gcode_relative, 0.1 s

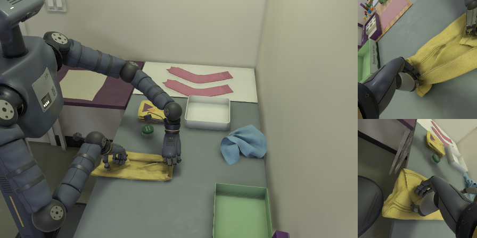R 305 34 21, -2 -8 -100, 31 95 -8, 32, tips 15 23 124, 21 70 125, 4 70 125, -12 71 122, -27 73 110. L 532 81 25, 0 21 -98, -2 98 21, 1, tips 16 -39 125, 21 -55 126, 3 -53 126, -13 -52 122, -29 -54 110. Base. Camera 688 -962 1042, -8 79 -60, 99 11 1

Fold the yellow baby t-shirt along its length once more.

T1 G91 G1 X0.0 Y0.0 Z0.0 A0.0 B0.0 C0.0 S33.5
T2 G91 G1 X0.2 Y-0.3 Z-0.3 A-1.4 B0.1 C0.0 S27.4
T2 M100 (thumb) -0.4 3.9 0.1
T2 M100 (index) -0.1 -1.7 -0.7
T2 M100 (middle) 0.5 -3.3 -1.0
T2 M100 (ring) 0.6 -2.0 0.0
T2 M100 (little) 0.4 -1.3 -0.5
